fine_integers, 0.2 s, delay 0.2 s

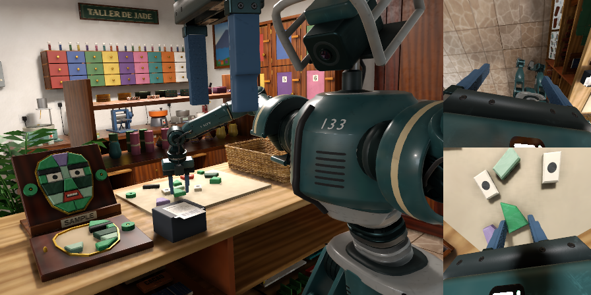R 242 -651 48, -3 -17 -98, -99 15 0, 44. L 408 252 423, 0 0 -100, 0 -100 0, 110. Base. Camera 528 572 438, -35 -92 -19, -93 36 -5
24163,-65083,4754,19622,-22731,1668,4415,40837,25237,42319,-31416,-22,-8,11000,0,0,0

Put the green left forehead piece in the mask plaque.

29437,-63578,8122,22509,-20098,1910,3417,40853,25247,42310,-31417,-21,-6,11000,-2,10,0
